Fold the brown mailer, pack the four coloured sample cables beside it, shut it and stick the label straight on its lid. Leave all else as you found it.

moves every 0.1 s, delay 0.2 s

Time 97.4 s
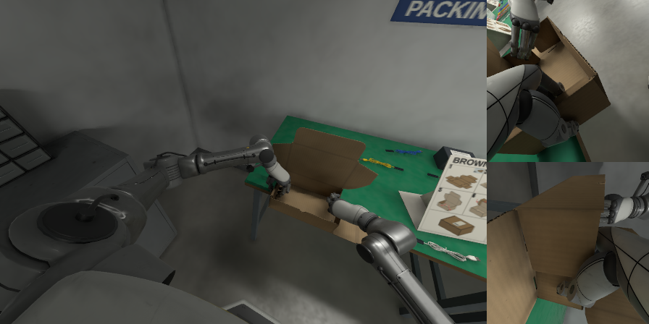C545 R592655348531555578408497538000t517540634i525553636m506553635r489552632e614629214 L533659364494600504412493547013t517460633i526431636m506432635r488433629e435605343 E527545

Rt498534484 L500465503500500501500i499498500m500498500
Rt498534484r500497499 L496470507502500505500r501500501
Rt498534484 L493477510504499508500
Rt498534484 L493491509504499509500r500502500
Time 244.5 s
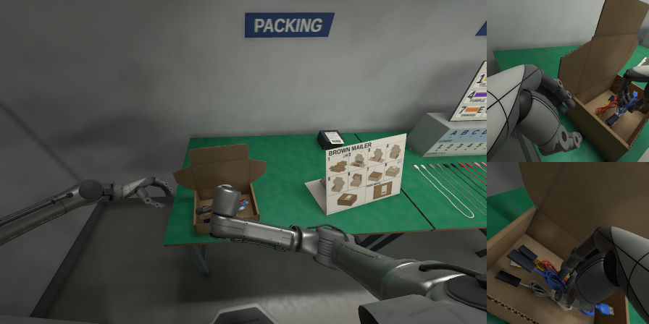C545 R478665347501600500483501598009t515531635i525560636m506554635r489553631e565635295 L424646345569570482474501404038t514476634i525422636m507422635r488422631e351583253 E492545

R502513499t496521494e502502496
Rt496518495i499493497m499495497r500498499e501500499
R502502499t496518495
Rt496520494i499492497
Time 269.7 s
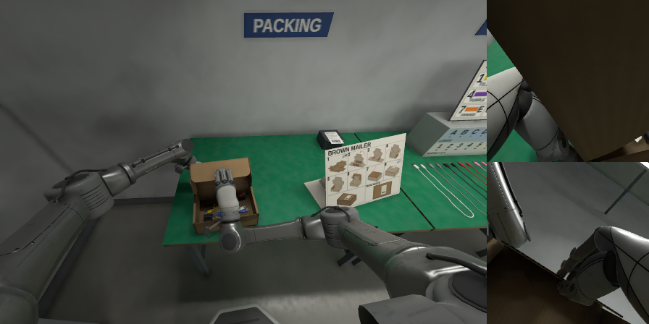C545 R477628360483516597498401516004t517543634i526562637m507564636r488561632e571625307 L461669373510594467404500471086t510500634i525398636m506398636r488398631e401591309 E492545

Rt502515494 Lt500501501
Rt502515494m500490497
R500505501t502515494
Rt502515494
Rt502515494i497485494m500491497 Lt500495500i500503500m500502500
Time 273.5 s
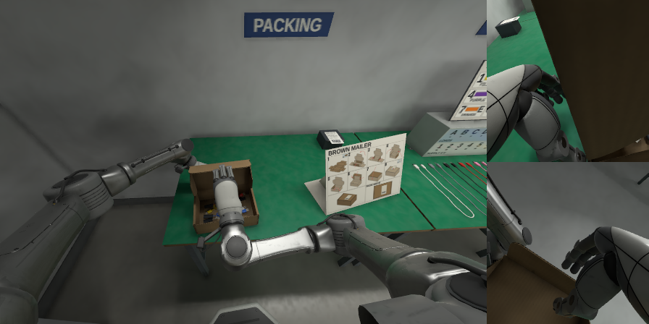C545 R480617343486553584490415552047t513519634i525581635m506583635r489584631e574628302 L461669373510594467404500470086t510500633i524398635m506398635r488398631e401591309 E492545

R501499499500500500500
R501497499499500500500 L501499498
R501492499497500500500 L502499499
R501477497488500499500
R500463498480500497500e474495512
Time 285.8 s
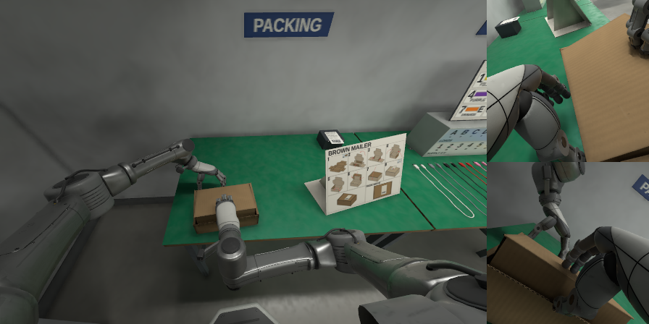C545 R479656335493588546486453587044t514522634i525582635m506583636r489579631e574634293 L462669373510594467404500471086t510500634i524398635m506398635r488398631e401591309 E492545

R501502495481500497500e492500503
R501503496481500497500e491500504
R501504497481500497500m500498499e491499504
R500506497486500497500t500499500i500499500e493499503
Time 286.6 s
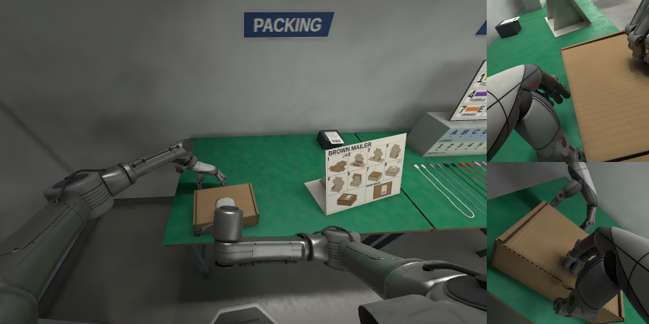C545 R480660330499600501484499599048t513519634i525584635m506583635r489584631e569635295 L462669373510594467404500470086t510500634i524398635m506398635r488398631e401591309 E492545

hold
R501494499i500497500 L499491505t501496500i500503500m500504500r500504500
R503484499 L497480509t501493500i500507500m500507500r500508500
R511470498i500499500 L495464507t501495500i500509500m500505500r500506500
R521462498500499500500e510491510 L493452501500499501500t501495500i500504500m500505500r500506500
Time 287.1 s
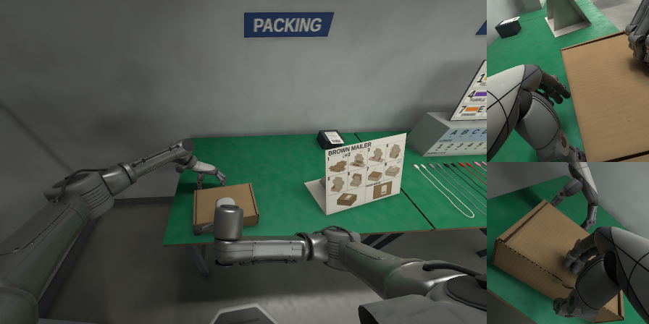C545 R480659330500600500484500599048t513519634i525583635m506583635r489584631e569634295 L462668374510594467404500471084t510499634i524399636m506399635r488398631e402591310 E492545

R532464505500497500500i500501500e525487512 L486448493502494502500t501495500i500504500m500505500r500504500
R539472513500494499500e537483511 L478453486503488503500t500494500i500502500m500502500
R542477519500493499500e545480509 L470465480504482505500t500499500i500501500m500501500
R543479522500492500500e548478506 L465476477504478505500t500497500i500501500m500501500
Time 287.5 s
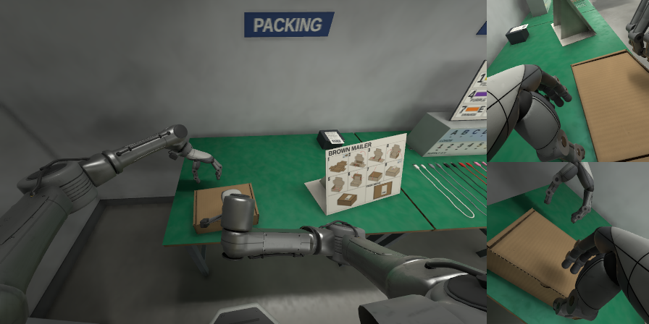C545 R488646331499600500482500598048t513519634i525582635m506583635r489584631e574631298 L458650375510595469406499467069t512492634i524407635m506407635r488407631e392581308 E492545

R544481523500492500500e549476503 L464482475505476505500t500500501
R543481522500492500500e549473500 L465483475505476506500t500500501
R543481522501492500500e548470497 L467483475505476506500t500501500
R544481522501493500500 L468484476505476505500
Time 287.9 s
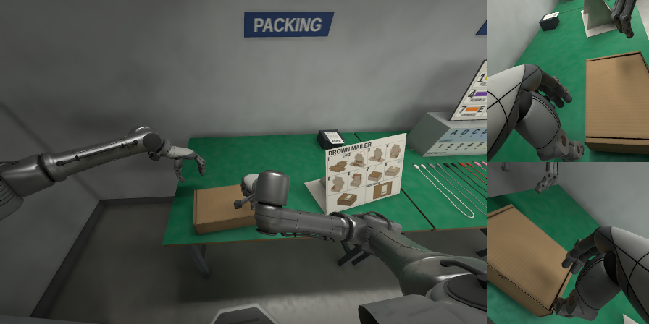C545 R507637340500600500470500595048t513519634i525583635m506583635r489584631e594622300 L444638367510597479420495440064t512489634i524409635m506408635r488408631e369569293 E492545

R544481523500493500500 L467484476506476505500
R543481523500492500500 L465484477506476505500
R543481523500492500500 L462486479507477505500
R540482520501493500500 L460487482508477504500
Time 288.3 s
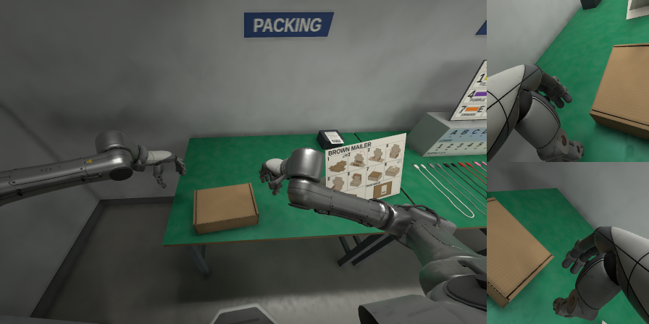C545 R525629350500600500459500591048t513519634i525583635m506583635r489584631e614609298 L430631358507599491447496415065t512490634i524409635m506408635r488408631e355563275 E492545

R526489512501496500500 L457488486510477502500
R509496504 L455490490512478501500
R500499500500500500500 L454493495514479500500
L453495498515479499500
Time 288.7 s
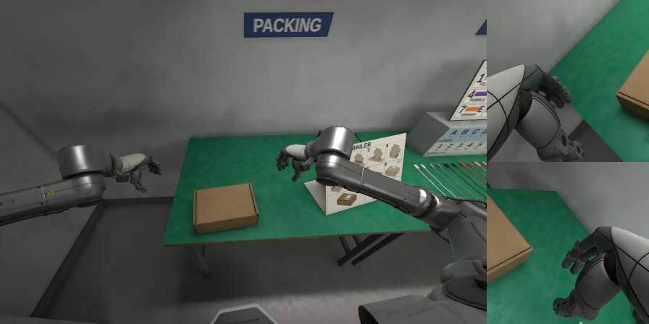C545 R540622358500600500450500587048t513519634i525583635m506583635r489584631e627597294 L413625351504600506479506403065t512490634i524409635m506408635r488408631e347562257 E492545

L453496501516480499500
L454497502517481499500e498515472
L456498502518481498500e500519475
L456498502518481498500e502525477
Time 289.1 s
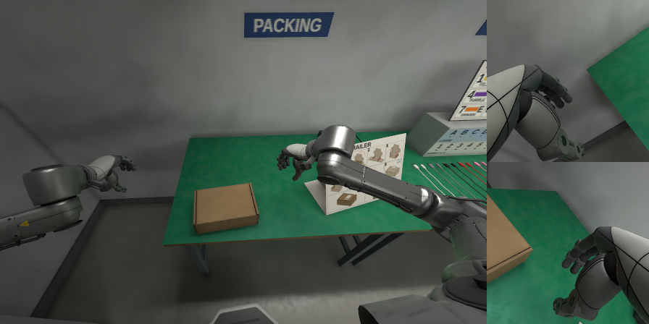C545 R540622359500600500450500587048t513519634i525583635m506583635r489584631e627596294 L394621351500596528508528404065t512490634i524409635m506408635r488408631e344564241 E492545

L455498503518481498500
L454498503518480498500
L454498503518480498500
L454498503518480498500e511538493
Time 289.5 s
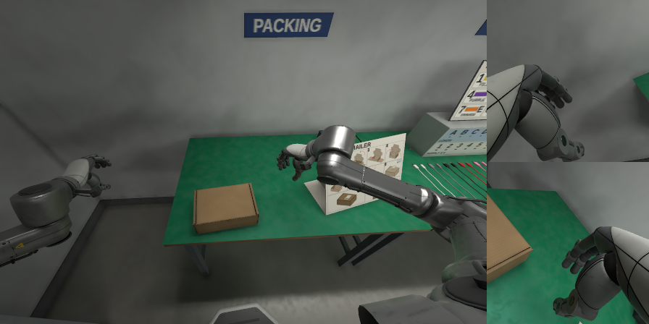C545 R540622359500600500450500587048t513519634i525583635m506583635r489584631e627596294 L375619353494586551533550420065t512490634i524409635m506408635r488408631e344572231 E492545

L453498503518480498500e512536497
L455498503516481499500e513535501
L471500501510487499500e510525503
L488501500
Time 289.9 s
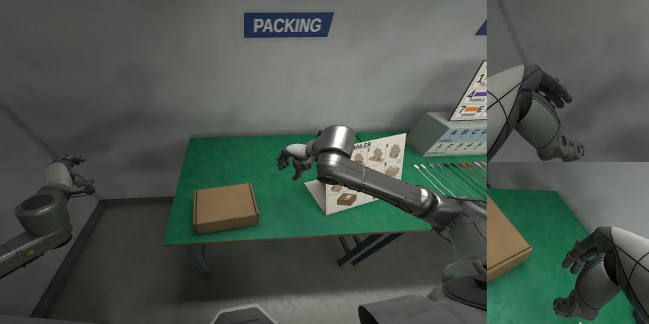C545 R540622359500600500450500587048t513519634i525583635m506583635r489584631e627596294 L356617355481571568554565447065t512490634i524409635m506408635r488408631e348586226 E492545

hold
L499500499
hold
B501499495
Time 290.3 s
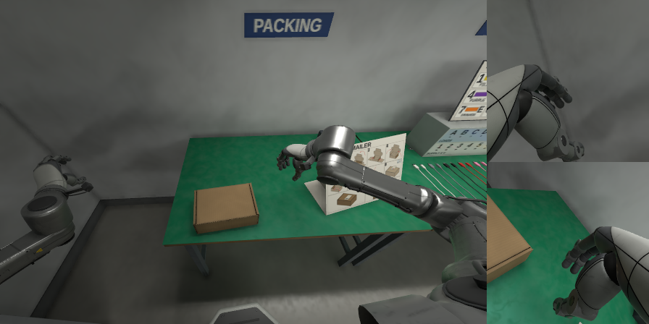C545 R540622359500600500450500587048t513519634i525583635m506583635r489584631e627596294 L348617356474565571560569459065t512490634i524409635m506408635r488408631e350592227 E492545

B504498487
B507497478
B510495470
B512493461
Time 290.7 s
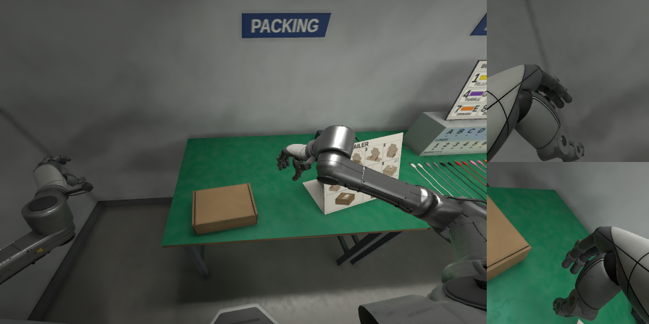C545 R540622359500600500450500587048t513519634i525583635m506583635r489584631e628597294 L348617356474565571560569460065t512490634i524409635m506408635r488408631e351592227 E492545

B515491452
B517490445
B519489438
B521488432
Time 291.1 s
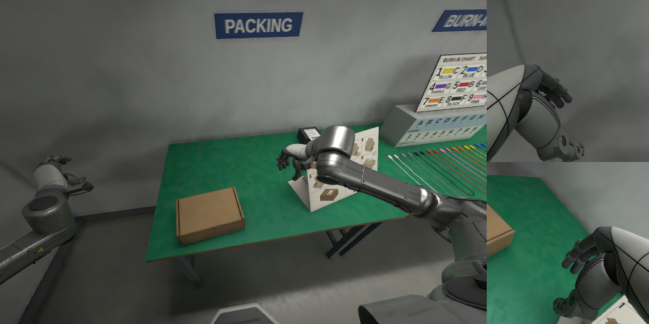C545 R540622359500600500450500587048t513519634i525583635m506583635r489584631e628596294 L348617356474565571560569459065t512490634i524409635m506408635r488408631e351592227 E492545

B522487427
B523486423
B524486420
B525485418
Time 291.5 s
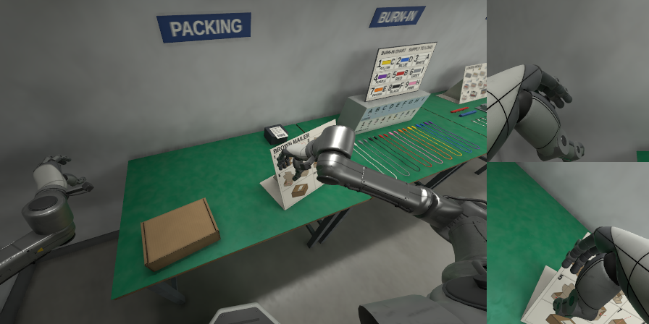C545 R540622359500600500450500587048t513519634i525583635m506583635r489584631e628596294 L348617356473565571560569459065t512490634i524409635m506408635r488408631e351592227 E492545

B525485417
B525485417
B525485418
B524485420
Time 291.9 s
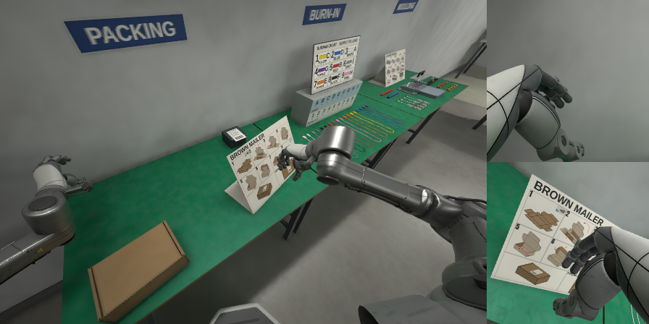C545 R540622358500600500450500587048t513519634i525583635m506583635r489584631e628596294 L348617356473565571560569459065t512490634i524409635m506408635r488408631e351592227 E492545

B523486423
B522487427
B521488432
B519489438
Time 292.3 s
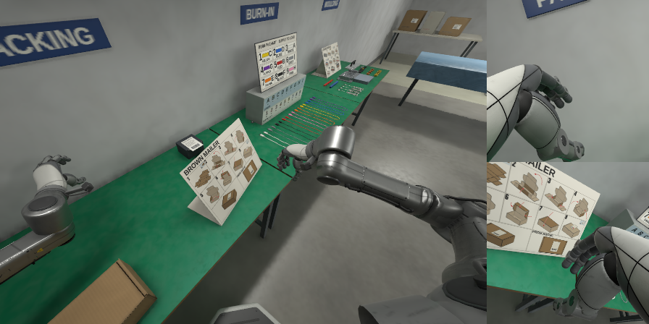C545 R540623358500600500450500587048t513519634i525583635m506583635r489584631e627596293 L348617356473565571560569459065t512490634i524409635m506408635r488408631e350592226 E492545

B517491445
B514492453
B512493461
B510495469
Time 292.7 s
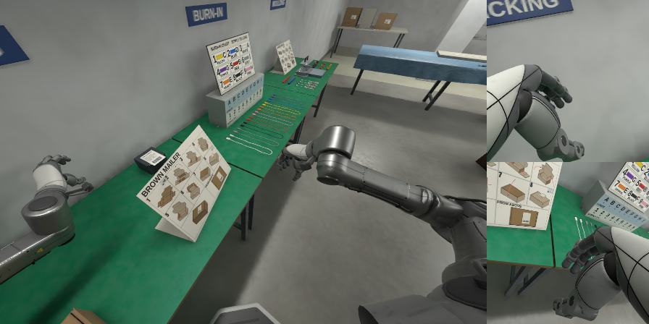C545 R540623358500600500450500587048t513519634i525583635m506583635r489584631e627596293 L348617356473565571560569459065t512490634i524409635m506408635r488408631e350592226 E492545

B507497478
R500499499 B504498487
hold
hold
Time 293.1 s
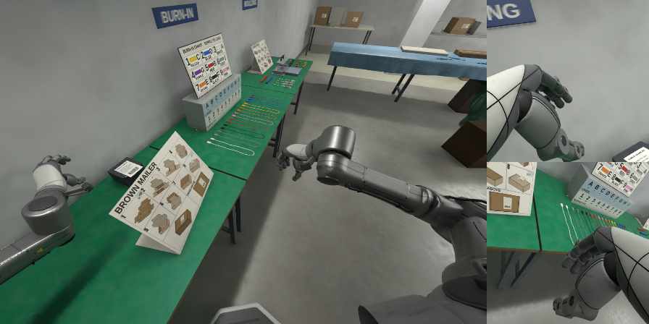C545 R540623358500600500450500587048t513519634i525583635m506583635r489584631e627596293 L348617356473565571560569459065t512490634i524409635m506408635r488408631e350592226 E492545

hold
hold
hold
hold
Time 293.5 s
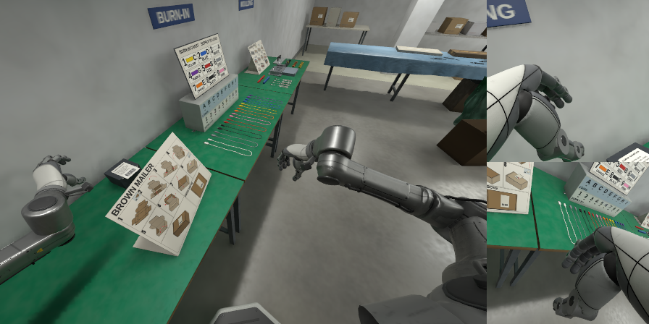C545 R540622358500600500450500587048t513519634i525583635m506583635r489584631e627596294 L348617356473565571560569460065t512490634i524409635m506408635r488408631e350592227 E492545

hold
hold
R501500499 L501500499
R501506499e499507501 L501505499e500508502
R501514499e499515501 L501513499e500516502
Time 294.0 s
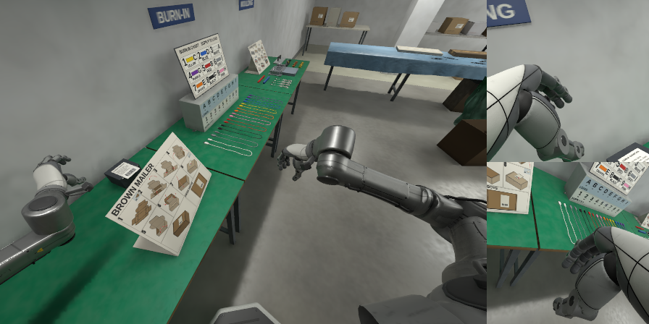C545 R540622359500600500450500587048t513519634i525583635m506583635r489584631e627596294 L348617356473565571560569459065t512490634i524409635m506408635r488408631e350592227 E492545

R500521499e499522501 L500521499e501522501
R500525499e499524499 L500525499e502525501
R501525499e499524499 L501524499e502525501
R501521499e499522500 L501520499e501522502
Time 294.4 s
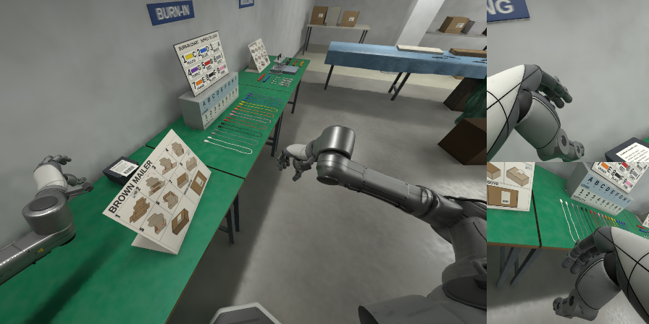C545 R540623359500600500450500587048t513519634i525583635m506583635r489584631e627597294 L348618356473565571560569459065t512490634i524409635m506408635r488408631e351593227 E492545

R501520499e499520501 L501519499e500521502
R501519499e500520501 L500518499e500521502
R501516499e500519503 L500515499e499519502
R501509499e500514504 L501509499e498513502
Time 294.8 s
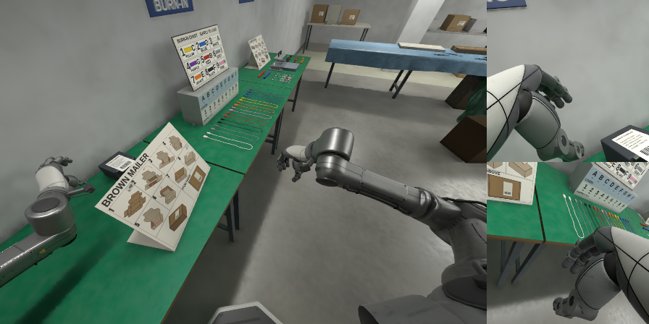C545 R540624359500600500450500587048t513519634i525583635m506583635r489584631e627597293 L348619356473565571560569459065t512490634i524409635m506408635r488408631e351594227 E492545

Re499505503 L501502499
hold
hold
hold
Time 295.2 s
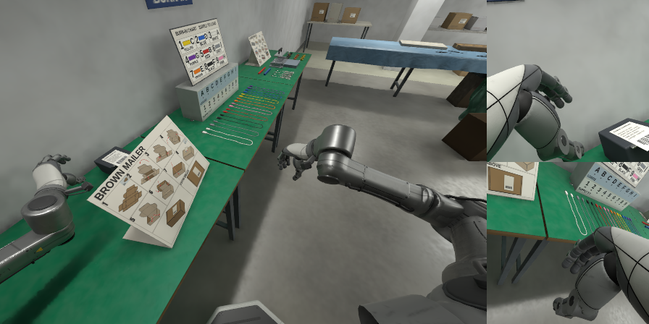C545 R540622359500600500450500587048t513519634i525583635m506583635r489584631e627596294 L348617356473565571560569459065t512490634i524409635m506408635r488408631e350592227 E492545

R500500499
L505507506501502501500t501497500i501503500m500503500r500504500
L513521519503506503500t501495500i501505500m500505500r500505500
L518532528504510505500t501495500i500505500m500505500r500505500
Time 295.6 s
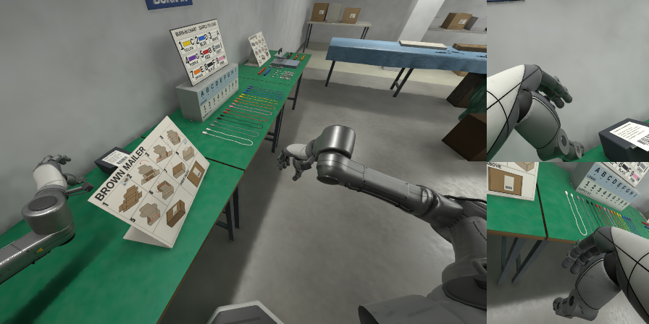C545 R540622359500600500450500587048t513519634i525583635m506583635r489584631e627596294 L348617357473565571560569459065t512490634i524409635m506409635r488408631e350592227 E492545

L519536531504511506500t501496500i500505500m500505500r500505500e518530524
L518534529503509505500t501496500i500504500m500504500e517525525
L516528527503507503500t500496500m500501500e517521526
L513523524502505502500t500501500m500501500
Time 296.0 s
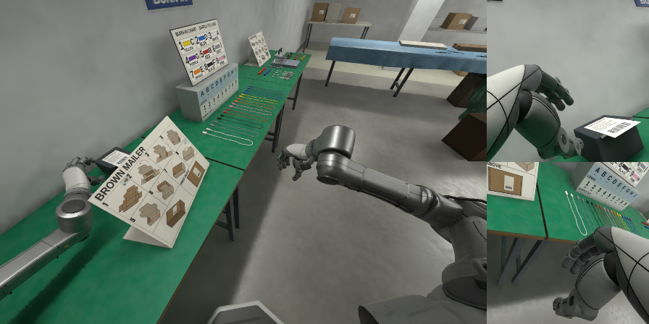C545 R540622359500600500450500587048t513519634i525583635m506583635r489584631e627596294 L355631369478559577549575456053t513484634i525415636m506415635r488415631e357604234 E492545

L510520523t500499500i500501500
L507515517i499500500
L504506508
hold
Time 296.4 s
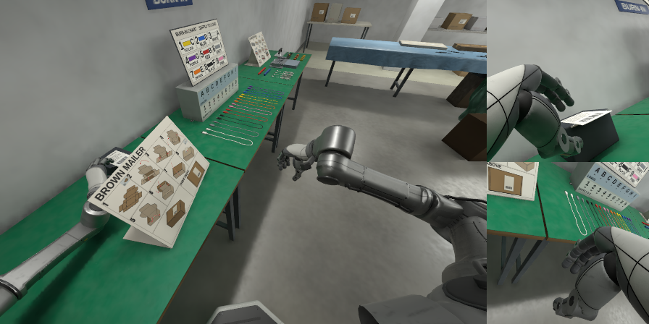C545 R540622358500600500450500587048t513519634i525583635m506583635r489584631e627596294 L360641380481557580545577455049t513482634i525417636m506416635r488416631e363612244 E492545

Li501500500
Li501500500
L499499502t500497500i500504500m500504500r500503500
L497500508t501496500i500505500m500505500r500505500
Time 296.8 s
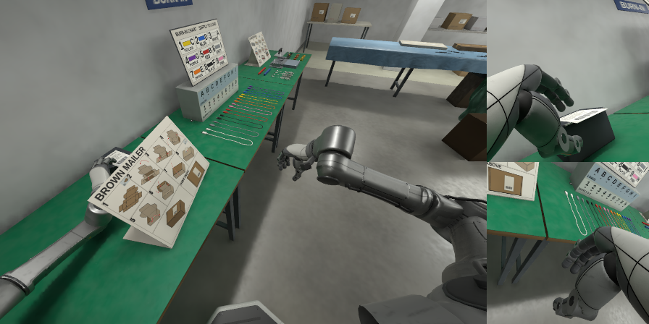C545 R540622358500600500450500587048t513519634i525583635m506583635r489584631e627596294 L361642381481557580545577455048t513481634i525417636m506417635r488416631e365613246 E492545

L496501513t501496500i500505500m500505500r500505500
L496501514t501496500i500505500m500505500r500505500
L497500513t501496500i500505500m500505500r500505500
L497500513i500505500m500505500r500505500
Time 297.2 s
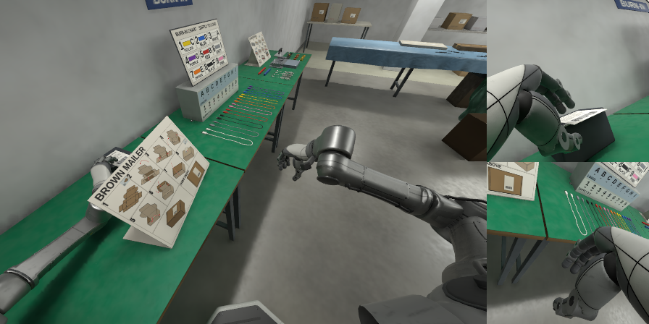C545 R540622358500600500450500587048t513519634i525583635m506583635r489584631e627596294 L359642385481557580545577455039t514477634i525423636m506422635r488421631e366613249 E492545

L497500510t501497500i500505500m500505500r500505500
Lt501497500i500506500m500505500r500505500
Lt501496500i500506500m500505500r500505500
Lt501496500i500506500m500505500r500505500
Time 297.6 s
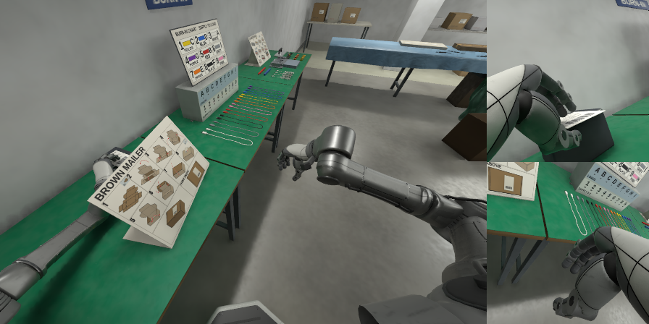C545 R540622358500600500450500587048t513519634i525583635m506583635r489584631e627596293 L358643390481557580545577455028t515473634i525429636m506428635r488428631e368613255 E492545

L500498499t501496500i500506500m500505500r500505500
Lt501496500i500506500m500505500r500505500
Lt501496501i500506500m500505500r500505500
Lt501496501i500506500m500505500r500505500
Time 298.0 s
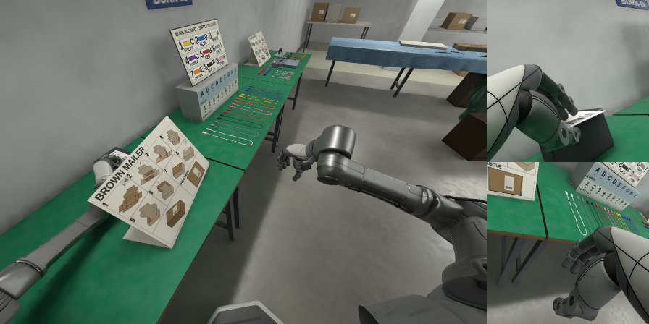C545 R540622358500600500450500587048t513519634i525583635m506583635r489584631e627596294 L358643390481557580545577455017t515469634i525437636m506435635r488434631e368613255 E492545

Lt501495500i500506500m500505500r500505500
Lt501494500m500505500r500505500
Lt501494499m500501499r500500499
Li499505498m500502498r500502499
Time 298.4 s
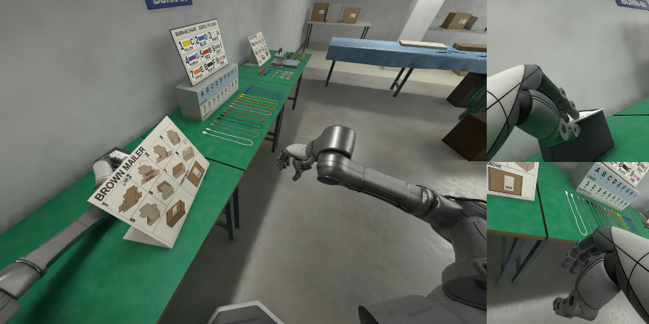C545 R540622358500600500450500587048t513519634i525583635m506583635r489584631e627596294 L358643390481557580545577455006t516464635i525444636m506440636r488439632e368613255 E492545

Lt500493497i498507497m500504497
Lt500492497i498508497m500506498r500501500
Lt500492497m500506498r500501500
Lt500491497i498508497
